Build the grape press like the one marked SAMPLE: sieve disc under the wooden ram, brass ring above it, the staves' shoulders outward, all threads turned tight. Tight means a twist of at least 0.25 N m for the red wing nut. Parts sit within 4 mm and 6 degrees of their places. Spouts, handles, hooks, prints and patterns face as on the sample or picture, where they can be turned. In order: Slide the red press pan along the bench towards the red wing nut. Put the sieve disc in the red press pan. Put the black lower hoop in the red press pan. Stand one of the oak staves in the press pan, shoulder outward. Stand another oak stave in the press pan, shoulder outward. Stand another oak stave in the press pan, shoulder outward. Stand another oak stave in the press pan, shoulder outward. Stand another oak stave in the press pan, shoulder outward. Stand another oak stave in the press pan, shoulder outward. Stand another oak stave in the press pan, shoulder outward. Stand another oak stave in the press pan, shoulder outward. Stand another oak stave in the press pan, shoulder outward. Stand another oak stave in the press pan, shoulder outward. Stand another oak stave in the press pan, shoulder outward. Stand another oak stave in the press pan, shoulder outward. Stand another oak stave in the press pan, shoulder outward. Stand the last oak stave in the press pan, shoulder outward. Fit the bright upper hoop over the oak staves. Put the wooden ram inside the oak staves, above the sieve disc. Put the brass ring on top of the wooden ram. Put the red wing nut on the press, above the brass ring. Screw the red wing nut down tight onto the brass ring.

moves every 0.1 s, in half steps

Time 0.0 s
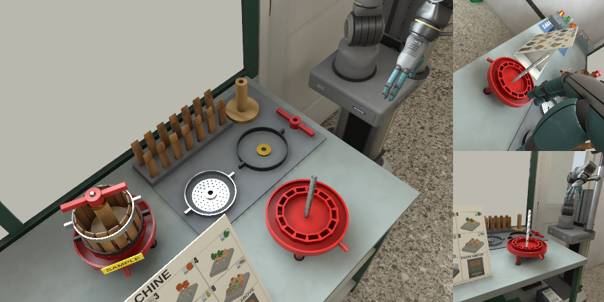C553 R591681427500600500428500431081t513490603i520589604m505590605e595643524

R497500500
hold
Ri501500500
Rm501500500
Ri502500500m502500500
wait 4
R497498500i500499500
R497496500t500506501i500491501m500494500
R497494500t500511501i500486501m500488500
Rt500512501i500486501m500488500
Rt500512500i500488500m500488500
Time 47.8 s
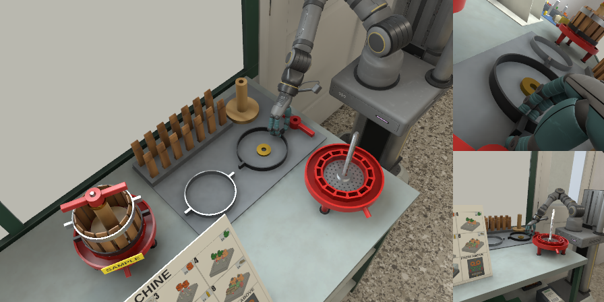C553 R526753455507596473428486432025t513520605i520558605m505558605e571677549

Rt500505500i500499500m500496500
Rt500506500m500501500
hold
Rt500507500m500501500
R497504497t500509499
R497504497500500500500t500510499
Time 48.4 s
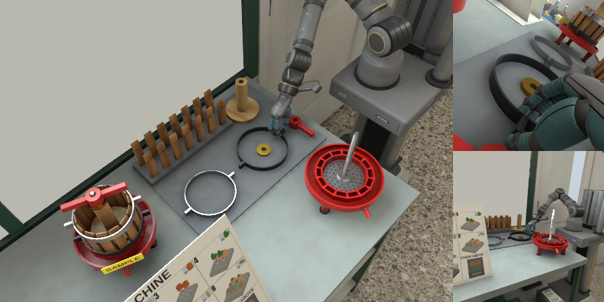C553 R527753455507596473428486432022t513523606i520557606m505558605e571676549

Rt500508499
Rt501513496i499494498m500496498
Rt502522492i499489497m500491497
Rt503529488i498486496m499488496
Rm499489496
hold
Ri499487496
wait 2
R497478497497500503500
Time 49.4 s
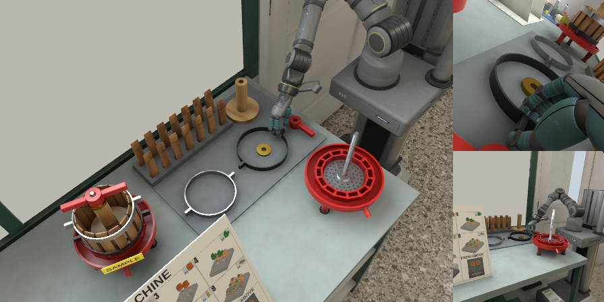C553 R527754455507596473428486432018t513525605i520556605m505556605e571677549

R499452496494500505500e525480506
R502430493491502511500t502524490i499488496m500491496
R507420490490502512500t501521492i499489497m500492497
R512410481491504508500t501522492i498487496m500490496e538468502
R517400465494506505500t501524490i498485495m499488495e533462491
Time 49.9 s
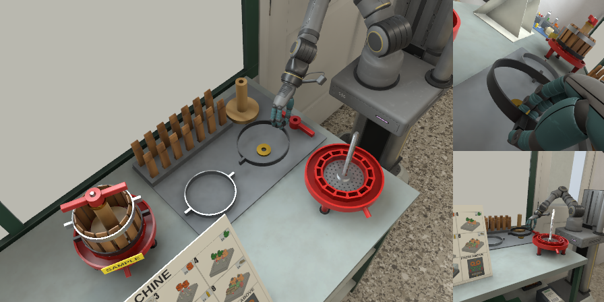C553 R527740453501595468428479434019t513527605i520558606m506558606e578671550

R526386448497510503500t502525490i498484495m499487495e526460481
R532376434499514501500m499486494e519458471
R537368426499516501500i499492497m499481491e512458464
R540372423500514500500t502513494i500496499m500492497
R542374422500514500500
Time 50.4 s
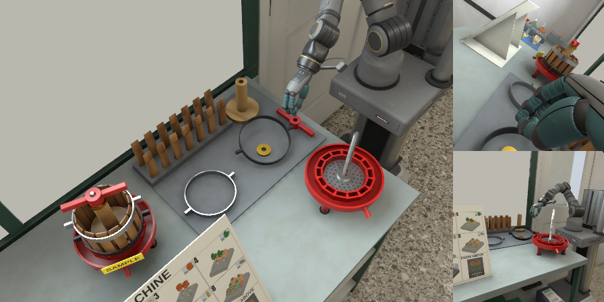C553 R534714440497595468422478441000t513543600i519548603m505546601e582662544

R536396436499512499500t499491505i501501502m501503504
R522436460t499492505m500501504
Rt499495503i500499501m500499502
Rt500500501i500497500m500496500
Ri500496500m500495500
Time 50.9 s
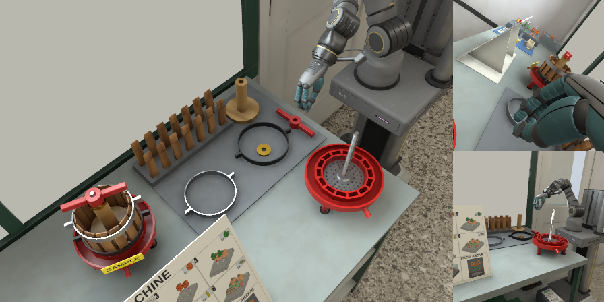C553 R539701432496595468419478445000t513536604i520548605m505547605e582658538

R494506500501500499500t500492500i500502500m500504500
R477526502507500499500t500486500i500509500m500511500
R456550503513498496500t500482500i500515500m500516500
R429582506521498494500t500486500i500513500m500513500
R412602506526496492500
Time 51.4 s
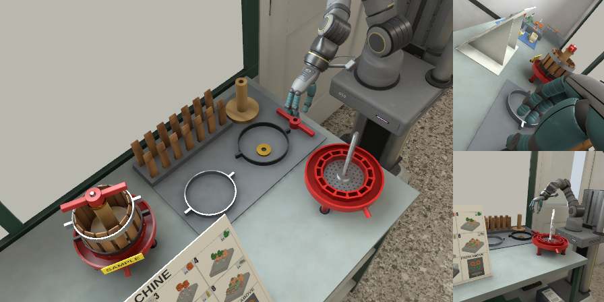C553 R533708432498596474419483443027t513520605i520559605m505559605e579657535

R401616508530496491500
R399620510530496491500
R403624511530496491500
R415624509530498494500
R440612504527498494500
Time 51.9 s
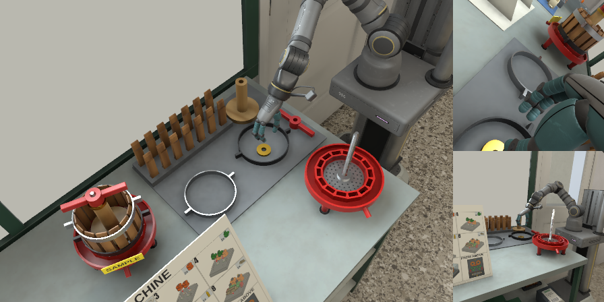C553 R513734435505600495421501439033t513517604i520562605m505562605e563665523

R466588502521498496500
R486552500513498499500
hold
hold
hold
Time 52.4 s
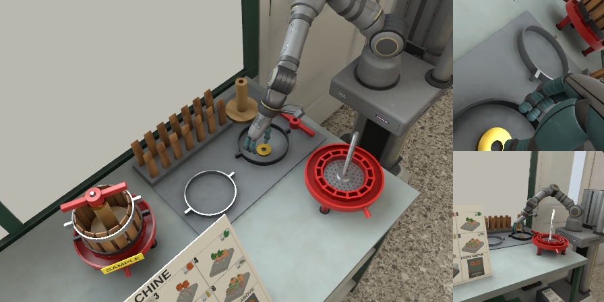C553 R509745435507600505421509439033t513517604i520562605m505562605e557670517

R500518500
R499536499
R495544494
R488536484
R482520473
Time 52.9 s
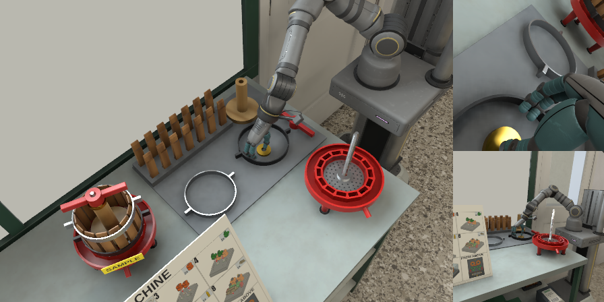C553 R508751434507600505421508439033t513517604i520562605m505562605e555673516

R478508465501500499500
R476508460
R474508461i500503501m500504502
R482508473i501504501m501506502
R491508484i501505501m501507502
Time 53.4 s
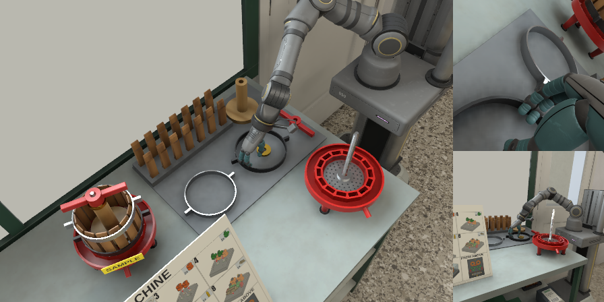C553 R503751427506600505421508439029t513517604i520560605m505558604e551678510

Ri501505501m501508502
Rm501509502
Ri501506501m501509502
R500504497m501510502
R505480506i501507500
R516454517499500499500i501506500m501509502
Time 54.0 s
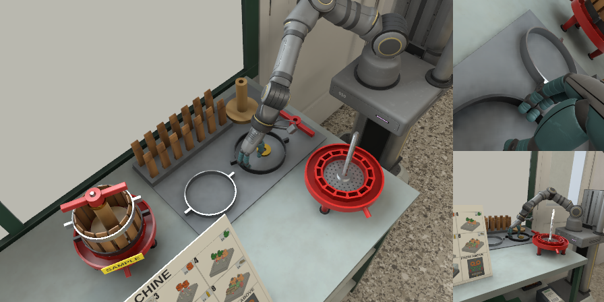C553 R503751427506600506421508439034t513517604i520563606m506563606e552677510

R547438541494508505500i500502500e551430545
R582442563490516512500i499497500m499497499
R614462580488524519500m499494499
R624484584487528521500i500497500
R604518572490528521500
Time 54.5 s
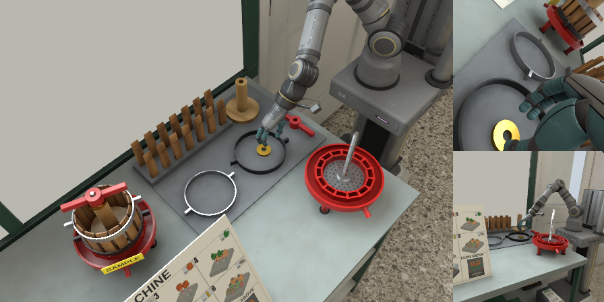C553 R520741439496600498414496449034t513516604i520563606m505563606e570657519

R574542552490526518500
R537540525
R515522510497508506500
hold
hold
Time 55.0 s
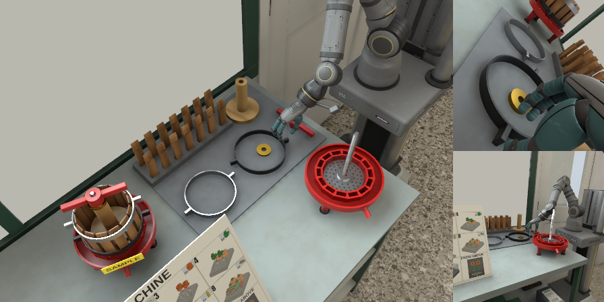C553 R529746446487599494410486459034t513516604i520562606m505563606e577653519

R499500499500500500500
hold
hold
R499514499
R499528499
R499540499
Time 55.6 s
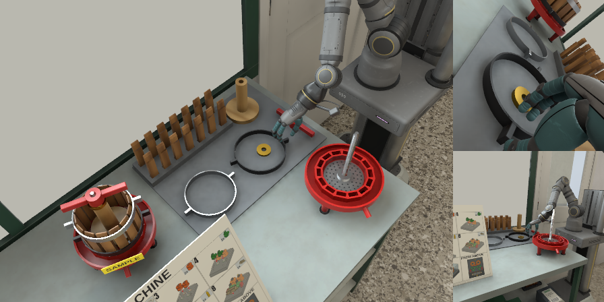C553 R529749446487599494410486459034t513516604i520562606m505563606e574654519

R499540499
R500528500
hold
hold
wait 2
Rt500503501i500494500m500494500
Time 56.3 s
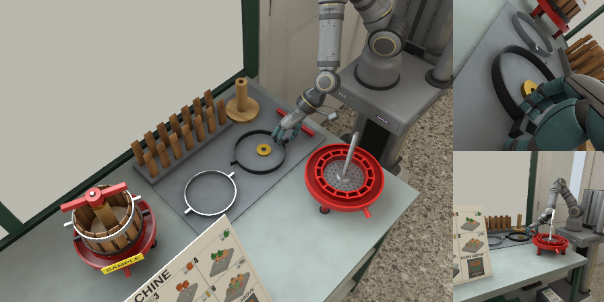C553 R529753446487599494410486459033t513517604i520562606m505563606e569658518

Rt500503500
Rt500504500i500493499m500494499
Rt500505500i500498500m500498500
hold
Rt500506500
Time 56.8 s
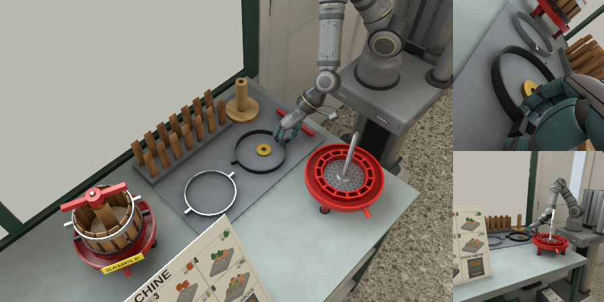C553 R529753446488599494410486459026t512519605i521557606m505557606e569658518

Rt500507499m500500499
Rt500508499
Rt500507499
Rt500501500i499498500
Rt501510497i499493498m500495498
Rt502519494i498489497m500491497
Rt503526490i498486495m499488496
hold
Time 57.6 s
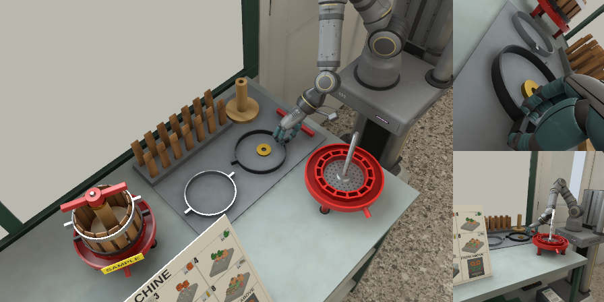C553 R529754446487599494410486459018t512524604i520555605m505555605e569658518

hold
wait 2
R499476499498500504500
R500450500497500508500e541472508
R503426497494500511500
R510418496494500514500
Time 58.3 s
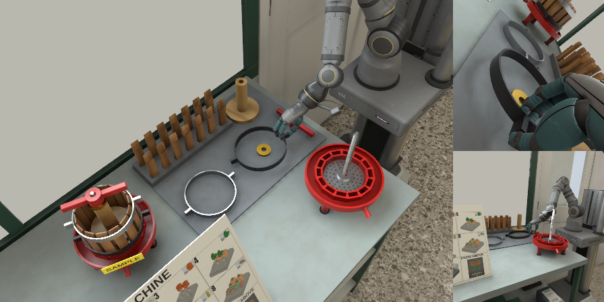C553 R529745446483598492410482460018t512525604i520556606m505556606e575654519

R519408488t502523491m500487494e583456504
R530398482e576468519
R543384473e551490542
R553370466499502501500e521510557
R558360462e501520554
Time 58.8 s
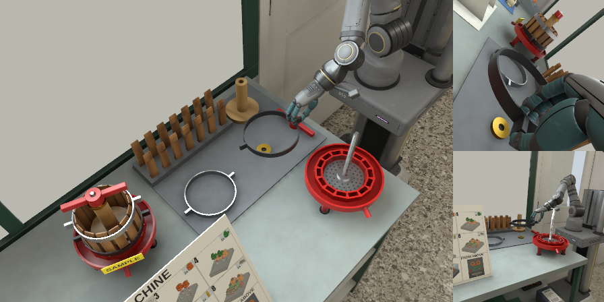C553 R537722441480598491411478461018t511526604i520556605m506557606e588649525

R559362461e495516535
R552382468e494510517
R542408474e494504503
R524444485e496500498
Re497500497
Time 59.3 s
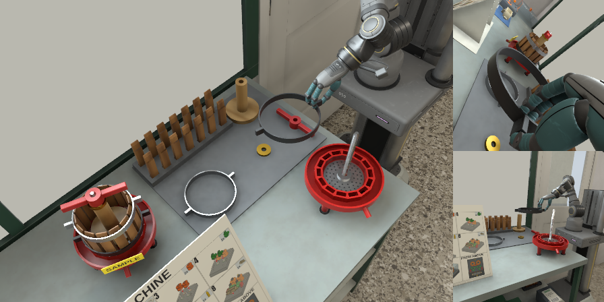C553 R547701435480598491410478461018t511526604i520556605m506557606e587651530

hold
R499498499t505522491
hold
R500494497
R516476488500502503500
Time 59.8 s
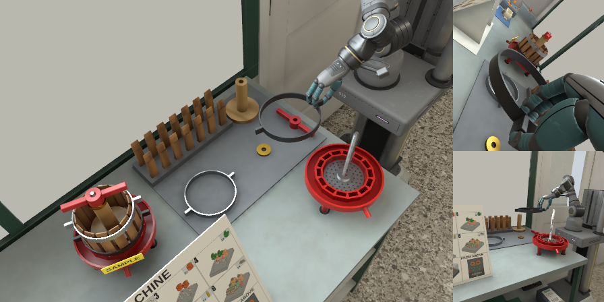C553 R547701435480598491410478461018t512526604i520556606m506557606e587651529

R539454474
R566428457500504503500
R588414444501506504500
R604410435500508506500
R614420428501508507500
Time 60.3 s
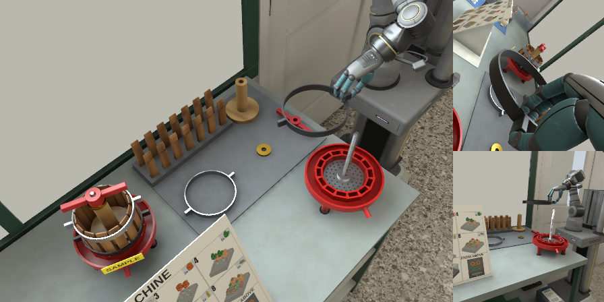C553 R564685425478597493409476465018t512526604i520556606m506557606e592646520

R621446424500508506500
R620478426501508504500t503522492m499486493
R594524442501506504500
R559562463
R524590485
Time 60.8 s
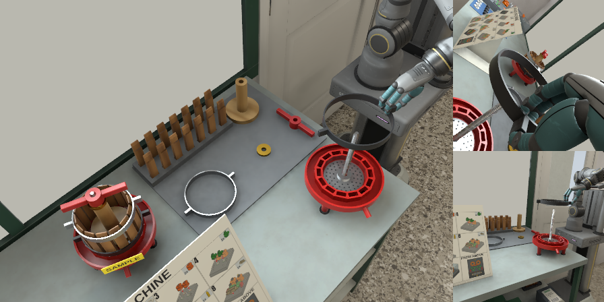C553 R584687412475597495409474469018t512525604i520556606m506556605e606642504

R507602496
R500606500
R497606500
R496604501
R497604500
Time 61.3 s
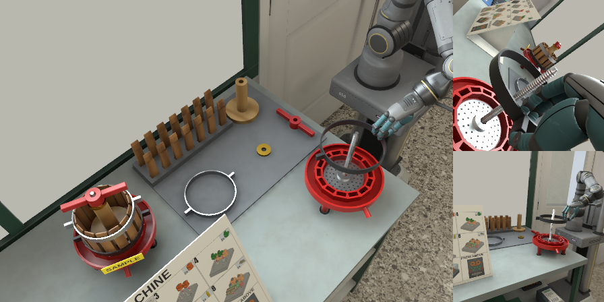C553 R585710412475597495409474469018t512525604i520556605m505556605e610643499

R499602501
R499602501
R499590501e542514457
R497576503
R499546501
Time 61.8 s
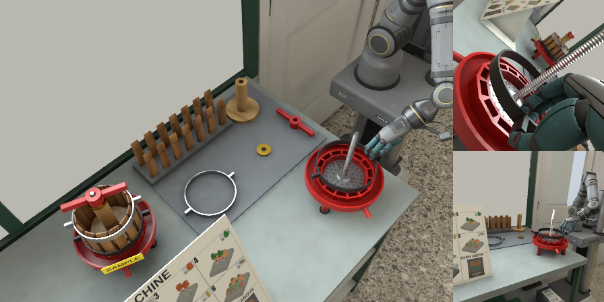C553 R585730412475597495409474468018t512525604i520556605m505556605e618645489

hold
hold
hold
hold
hold
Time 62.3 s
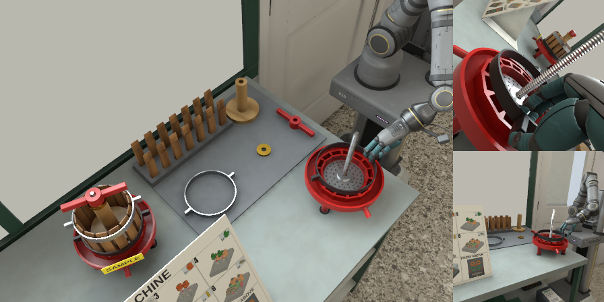C553 R585732412475597495409475468018t512525604i520556605m505556605e619646488

R497506500498494504500t502522492i499486496m499486493
R496512501498490504500
R496512501500490497500
R496504501503494489500
R496498501503498489500
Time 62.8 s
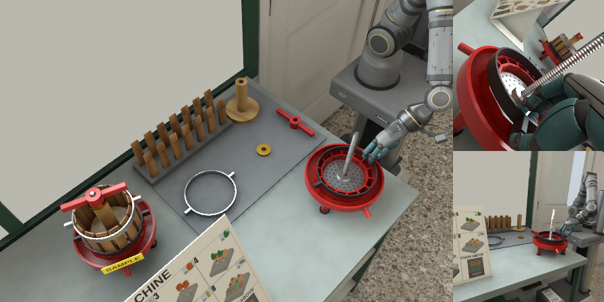C553 R585734412478597495410477464018t511525604i521555606m505556605e619645488

hold
hold
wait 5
R497500503501500499500t502512497i499494498m499493497
Rt501500500i500499500m500499500
R499500501500500500500t500499500i500501500m500501500
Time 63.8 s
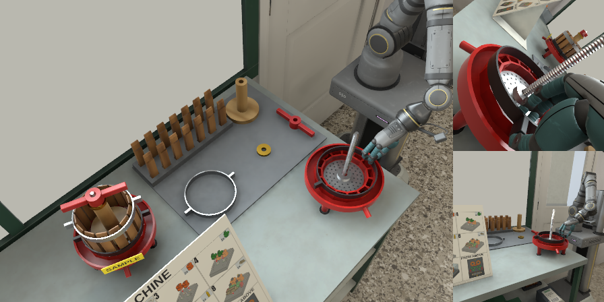C553 R584734412480598496409480463020t511524604i521555606m505556605e618645489

Rt500499500i500502500m500502500
Rt500499500i500502500m500502500
Rt500498500i500503500m500503500
Rt501494500i500506500m500505500
Rt501495500m500503500
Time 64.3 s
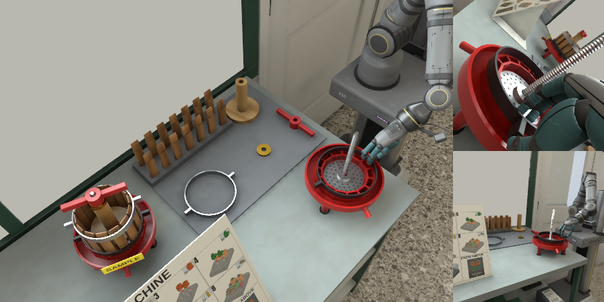C553 R585734412479598495409479463027t511520604i521559606m505561605e618645489

hold
Ri499501499
hold
hold
R497490500t501500500
R497476500
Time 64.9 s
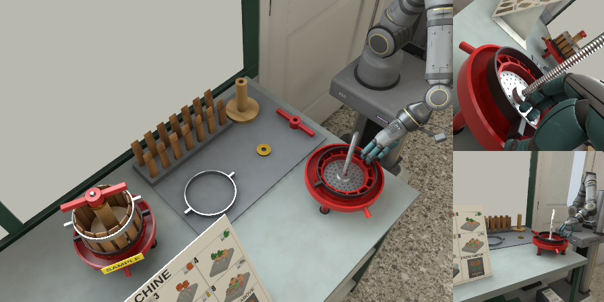C553 R585733412479598495409479463033t512517604i520563605m505562606e618645489

R497464500
R499458501i500499500
R499464501
hold
R497492500
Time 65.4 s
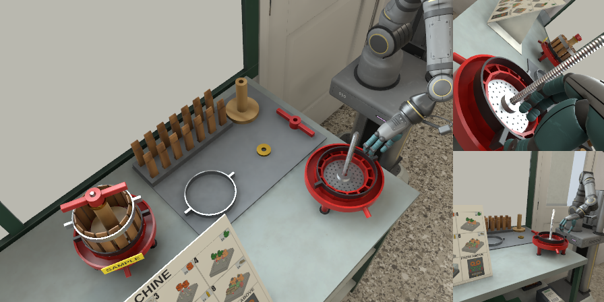C553 R585726412479598495409479463033t513517604i520562605m505562606e614644493

hold
hold
R496510501500498497500
R496522501500496494500
R496530501500494492500
R497532500500494492500
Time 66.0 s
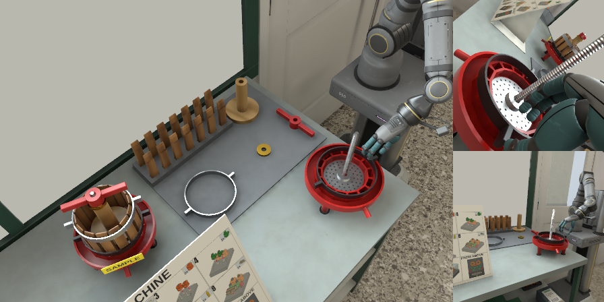C553 R584729412482598495409481462033t513517604i520562605m505562606e615644492

R497532500499494490500
R496530501500494492500
R496520501
R499510501
hold
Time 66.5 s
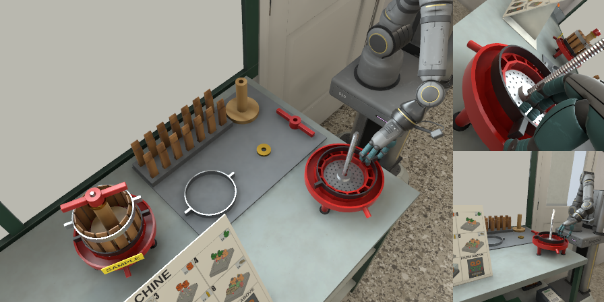C553 R584735412487599495410486458033t513517604i520562605m505562606e615644491

hold
hold
Rt500502500i500498500m500497499
Rt500504500i500496500m500494499
Rt500504500m500495500
Rt500504500i500496500m500496500
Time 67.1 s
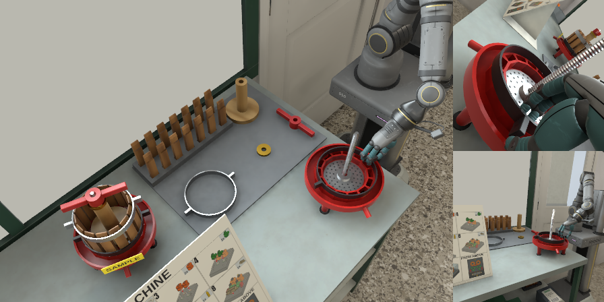C553 R584735412487599495410486458025t513520604i520558605m505557605e615644491

Rt500504500i500496500m500496500
Ri500496500m500495500
Rt500501500i500496500m500501500
Rt500503499i500500499m500499499
Rt500507498i500499499m500497498
Rt501511497i499497499m500495498
hold
Ri499496499
Rm500495499
Ri500496499
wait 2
R497498500499502499500
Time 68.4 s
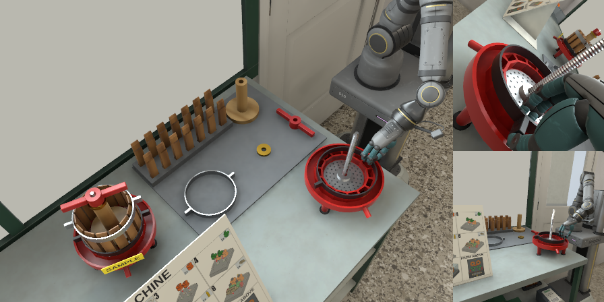C553 R584735412487599495410486458019t513523604i520555605m506555605e615644491

R496498498499504499500
R496498498499506499500
R496498498500508500500
hold
hold
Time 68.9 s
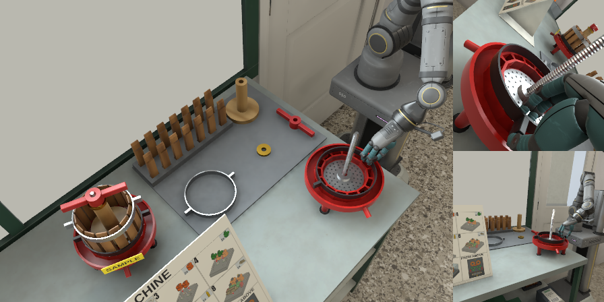C553 R584735412487599495408486462019t513523604i520555605m506555605e616645490

hold
Rt501507499i500497500m499496499
R497498500t500502500i500499500m500499500
Rt500499500i500501500m500501500
Rm500501500
Rt500499500i500502500m500502500
Rt500498500i500503500m500503500
Rt500496500i500504500m500504500
Rm500504500
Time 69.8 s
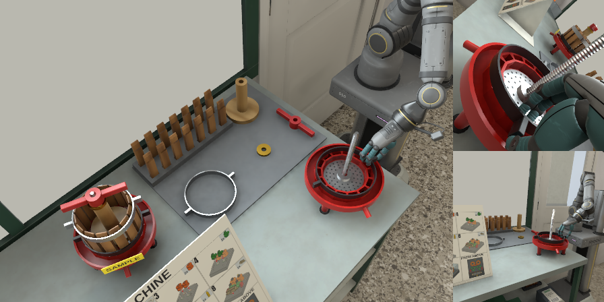C553 R584735412487599495408486462027t513520604i520559605m506559606e616645490

Ri500502500
Ri500502500
Rt500499500
hold
R499496501
R499484501
R499470501
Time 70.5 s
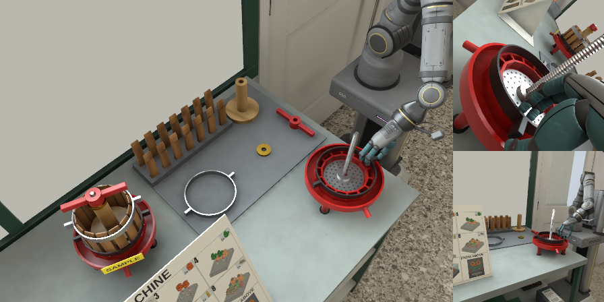C553 R584734412487599495408486463032t512517604i520562605m506562606e616644490

R497460500
R497460500
R497472500
hold
R499496501
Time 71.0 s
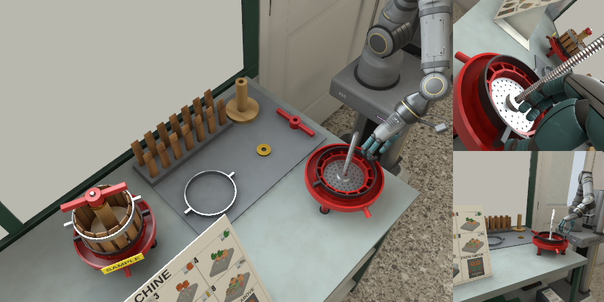C553 R584727412487599495408486462032t512517604i520562605m506562606e613643494

hold
hold
R488502473
R478502441
R469504411
R465504399e542538408
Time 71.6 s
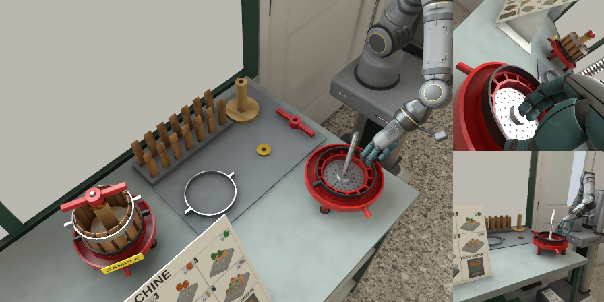C553 R581727404487599495408486463032t512517604i520562605m506562606e617646487

R462506396500500500500
R462506396
R466510408
R471516426
R481526457
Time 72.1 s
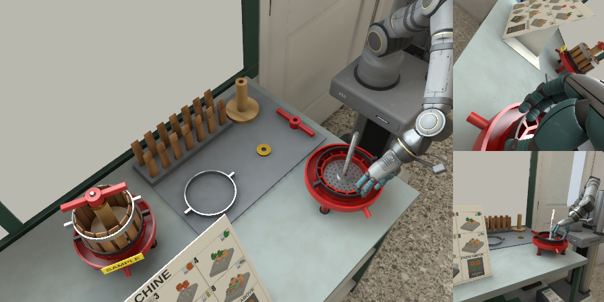C553 R574730383487599496408487463032t512517604i520562605m506562606e620656468

R491532481
R497526503
R497514511
R495504515
R497500514
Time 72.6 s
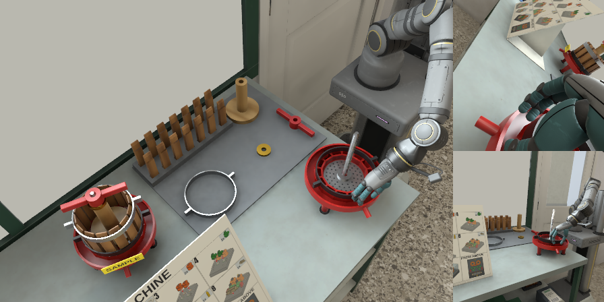C553 R573734382487599495408486463032t512517604i520562605m506562606e620658465

hold
R497500506
hold
Rm499500499
hold
R499496501
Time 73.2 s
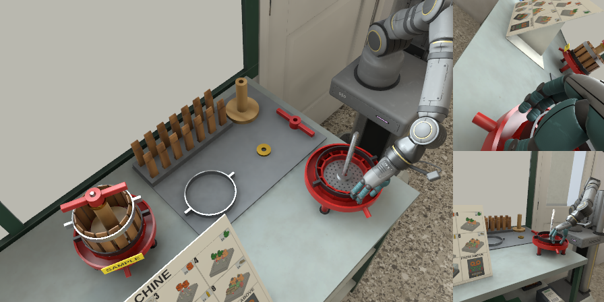C553 R573735383487599495408486463032t512517604i520562605m505562605e620657466

R499490496
R500482492
hold
R499490496
hold
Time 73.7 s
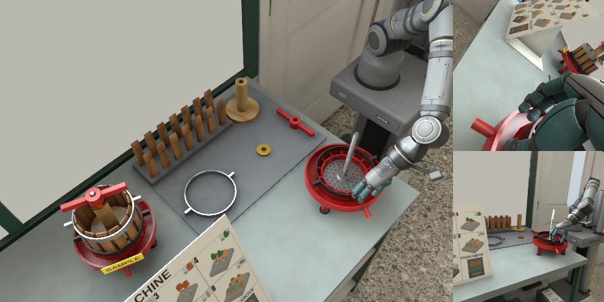C553 R573732382487599495408486463032t512517604i520562605m505562605e620657466

hold
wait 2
R499490501e493488501
R499472501e493470501
R499454501e494454500
R499446501e500446500
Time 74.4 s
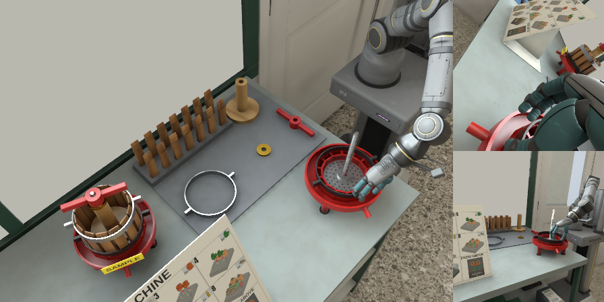C553 R573728382487599495408486463032t512517604i520562605m505562605e619653466

R499450501e501448499
R499462501e501460499
hold
hold
hold
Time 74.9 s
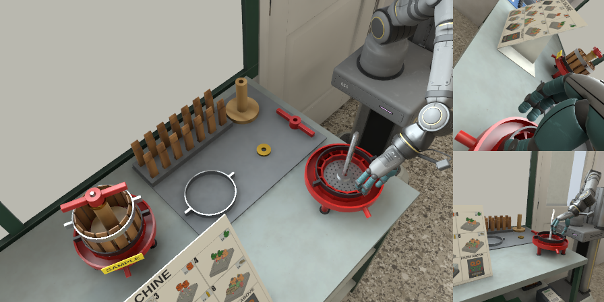C553 R573721382487599495408486463032t512517604i520562605m505562605e619645466

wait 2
Rt500502500i500497500m501497500
Rt500504500i500499500m500499500
Rt500501500
Rt500501500i500499500m500500501
Rt500504499i500497500m500497500
Rt500499500i500501500m500501500
Rt500503500i500499500m500498500
Rt500499500i500500501m500499500
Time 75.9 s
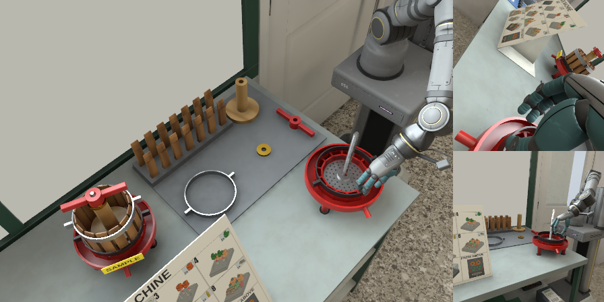C553 R573721382487599495408486463026t513521604i520559605m505560605e619646466

Rt500499500i500499500m500499500
hold
B501502500
B503509500
B506522500
R500500497501500499500 B510536500
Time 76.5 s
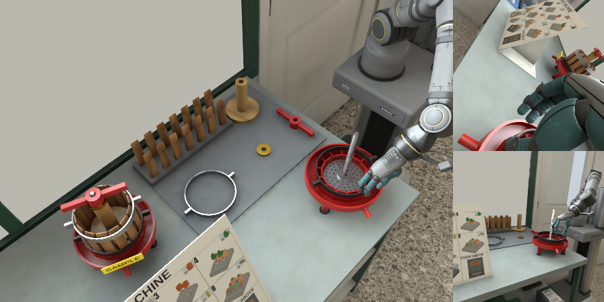C553 R574721380487599495408486463027t512520604i520559605m505559605e621646463

B514548500
B516557500
B518563500
B519566500
R497500500 B519566500
